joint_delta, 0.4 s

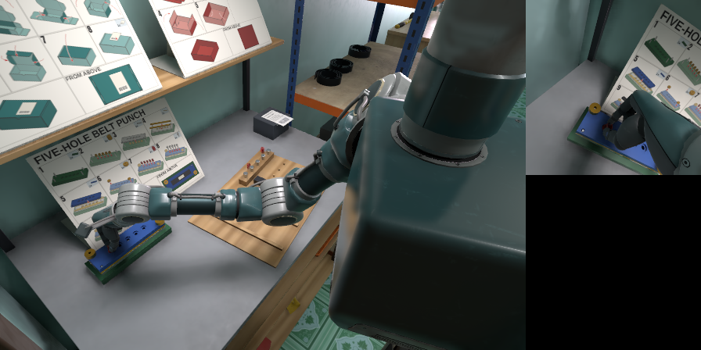R joints 27 11 -29 81 -1 -66 54, 642 -83 71, 10 16 -98, 93 -36 4, 3, tips 17 31 124, 16 53 126, 7 45 63, -10 43 56, -22 42 50. Torso joints 813. Base. Camera 141 265 736, 20 -73 -66, -96 -29 3

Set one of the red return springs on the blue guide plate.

R553495425458469433519497t499515495i503483493m500499500r500500500l500500500 T501 B500500500
